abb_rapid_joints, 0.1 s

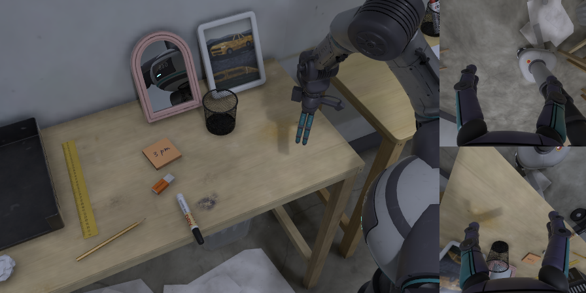R joints 146 -9 -26 126 -138 32 35, 265 -259 167, 0 0 -100, 0 100 0, 83, tips 0 -50 96, 8 49 97, -8 49 97. L joints 140 65 24 118 99 64 -51, 282 289 136, 0 0 -100, 0 -100 0, 83, tips 0 50 96, 8 -49 97, -8 -49 97. Torso joints 317. Camera 202 435 882, 24 -60 -76, -94 -35 -2
T_ROB_R: MoveAbsJ [145.8,-8.9,-25.8,126.0,-137.8,32.5,35.0], vmax, fine, tool0;
T_ROB_R: g_MoveTo 83.2;
T_ROB_R: Set_thumb [0.0,-49.8,96.1];
T_ROB_R: Set_index [7.6,49.0,96.9];
T_ROB_R: Set_middle [-7.6,49.0,96.9];
T_ROB_L: MoveAbsJ [139.6,64.9,23.5,117.8,98.7,64.4,-50.6], vmax, fine, tool0;
T_ROB_L: g_MoveTo 83.2;
T_ROB_L: Set_thumb [0.0,50.0,96.0];
T_ROB_L: Set_index [7.6,-49.4,96.7];
T_ROB_L: Set_middle [-7.6,-49.4,96.7];
Set_torso [317.3];

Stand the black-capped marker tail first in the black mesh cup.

T_ROB_R: MoveAbsJ [147.6,-10.2,-26.8,126.1,-138.9,34.8,35.7], vmax, fine, tool0;
T_ROB_L: MoveAbsJ [141.9,65.2,23.6,118.0,100.1,66.4,-51.1], vmax, fine, tool0;
Set_torso [292.6];
